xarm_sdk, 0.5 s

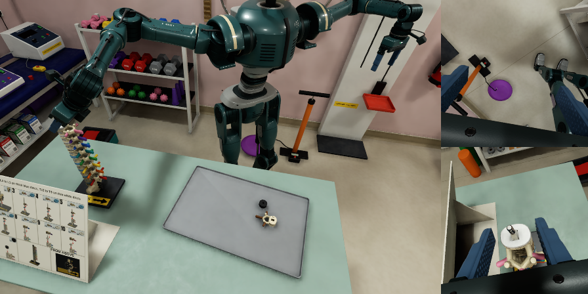R 82 -799 364, -45 -54 -71, -77 64 0, 52. L 294 469 366, 1 0 -100, 0 -100 0, 110. Base. Camera 820 -665 840, -61 36 -70, 49 87 2
right.set_servo_cartesian([82.4, -799.0, 363.7, -179.8, -44.7, -129.9])
right.set_gripper_position(398)
left.set_servo_cartesian([293.6, 469.2, 365.9, 179.9, -0.5, 0.3])
left.set_gripper_position(850)
base.move(0.0, 0.0, 0.0)

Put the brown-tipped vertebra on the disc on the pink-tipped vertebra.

right.set_servo_cartesian([113.5, -756.5, 411.9, -179.8, -45.2, -126.5])
base.move(-0.2, 0.1, 0.0)
